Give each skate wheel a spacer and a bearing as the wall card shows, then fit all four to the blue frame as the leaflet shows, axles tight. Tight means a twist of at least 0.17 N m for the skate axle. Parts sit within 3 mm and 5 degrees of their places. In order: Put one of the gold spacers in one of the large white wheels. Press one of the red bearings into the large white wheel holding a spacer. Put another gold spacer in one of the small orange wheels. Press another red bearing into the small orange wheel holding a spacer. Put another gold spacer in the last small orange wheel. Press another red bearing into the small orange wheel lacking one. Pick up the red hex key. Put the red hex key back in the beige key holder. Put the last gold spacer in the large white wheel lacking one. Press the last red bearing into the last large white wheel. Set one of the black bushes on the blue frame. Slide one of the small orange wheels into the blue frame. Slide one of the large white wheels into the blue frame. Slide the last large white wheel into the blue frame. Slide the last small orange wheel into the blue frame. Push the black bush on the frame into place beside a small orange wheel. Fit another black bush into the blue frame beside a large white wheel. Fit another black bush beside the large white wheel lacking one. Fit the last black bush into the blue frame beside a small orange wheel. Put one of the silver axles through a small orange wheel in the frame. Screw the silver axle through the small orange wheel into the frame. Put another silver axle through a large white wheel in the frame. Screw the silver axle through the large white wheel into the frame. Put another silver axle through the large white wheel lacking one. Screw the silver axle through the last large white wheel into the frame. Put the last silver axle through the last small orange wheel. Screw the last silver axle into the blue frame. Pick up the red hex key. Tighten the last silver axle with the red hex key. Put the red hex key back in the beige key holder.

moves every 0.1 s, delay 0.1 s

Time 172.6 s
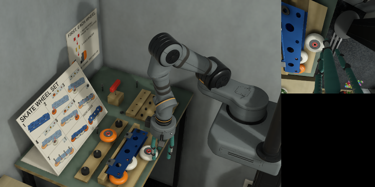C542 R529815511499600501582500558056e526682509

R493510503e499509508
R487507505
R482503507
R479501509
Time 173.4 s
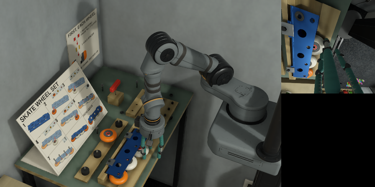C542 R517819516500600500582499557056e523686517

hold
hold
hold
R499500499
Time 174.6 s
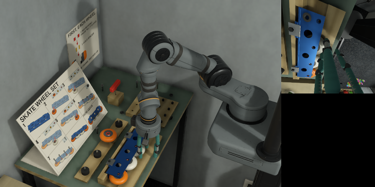C542 R514819516500600500582500557056e520686518

hold
R502500500
R503497499500500500531
R502489500499500499500e519494511
R498482501497500498500
R488477508496498497500
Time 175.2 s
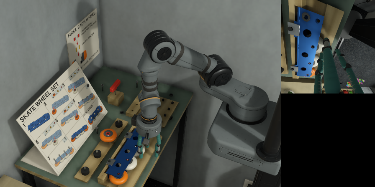C542 R514817516501600500582499557063e523685520

R475478514495497498500
R463486519497497498500
R458494521499497499500
R456499522500496500500
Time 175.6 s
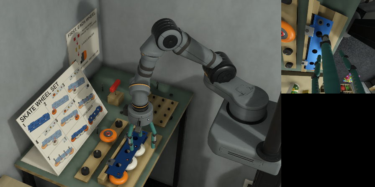C542 R505808521504600495580500560087e527681531

R456500523500496501500
R457500523501497502500
R458500523502497503500
R462500520503497503500
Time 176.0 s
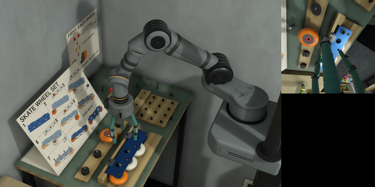C542 R486808531504600495577500564087e519687537

R468502516503497503500
R477505511503497503500
R486507507503497502500
R493505503503498502500
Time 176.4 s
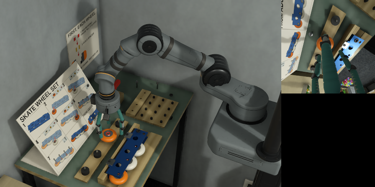C542 R473809538501600498574500568087e513693539

hold
hold
hold
R500505500
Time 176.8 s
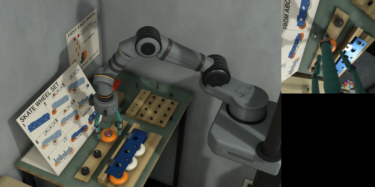C542 R471810539500600501572499569087e512694539

R500510500
R500512499
R500511500
R499509500
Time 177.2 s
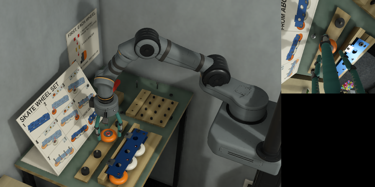C542 R471813539500600501572499569087e511697538

R500506500
R500504500
R500502500
hold
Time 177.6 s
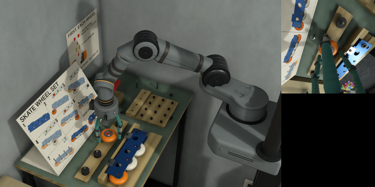C542 R471816539500600501572499569087e510699538

R500500500500500500471
hold
hold
hold
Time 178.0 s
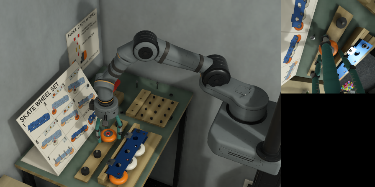C542 R471817539500600501572499569080e510699538

hold
hold
hold
hold
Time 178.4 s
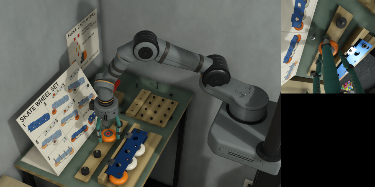C542 R471817539500600501572500569074e510699538

R500499500
R500490500
R501479500
R510469500
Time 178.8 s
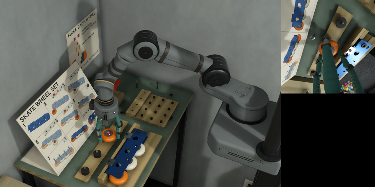C542 R471815539500600501572499569074e511698538

R522466499
R536472498e530470503
R546481497
R551487497
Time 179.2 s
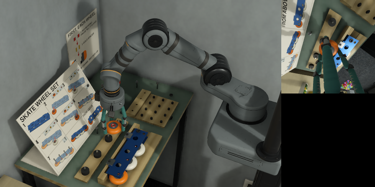C542 R479802539499600501572500569074e520685539

R552490497
R552491496
R552492496
R553497496
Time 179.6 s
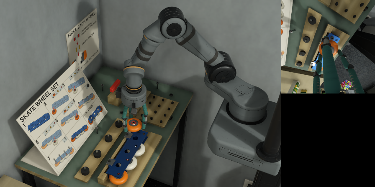C542 R501797537498600501572500569074e534674540

R550505496
R535521497e501508497
R520537498e485524496
R508543499e475533495
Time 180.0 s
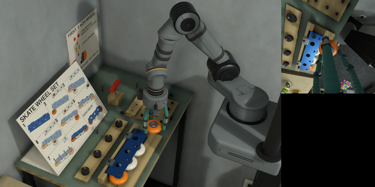C542 R521800536499600501572500569074e542671539

R502538499e479531496
R501528499
R500517499
R500508500
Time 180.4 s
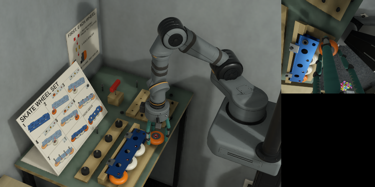C542 R523817535500600501572499569074e534685537

hold
hold
hold
R501500500
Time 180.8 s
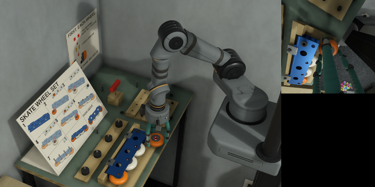C542 R523819535500600501572500569074e534687537

R500502500500499500510
R500501500500500500509
hold
R500500500500500500500
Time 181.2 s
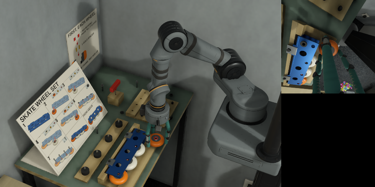C542 R523819535500600501572500569079e534688537

R500499500
R500495500
R501491500
R502488499
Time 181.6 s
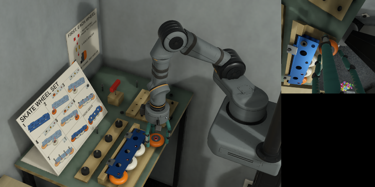C542 R523818535500600501572500569083e534687537

R506488498500501500473
R515491493500505500500
R524495489500509500500
R528501488500510500500
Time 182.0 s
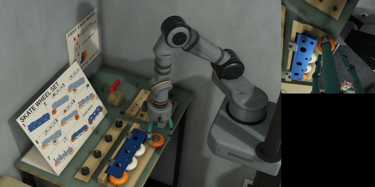C542 R526814534500600501574500567077e538682536

R527507488500509500500
R517512492
R505514498499502499500
R494511503
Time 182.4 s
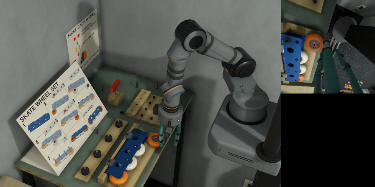C542 R536816529499600501582500558056e549684533

R487507505
R483503507
R481501509
R480500509
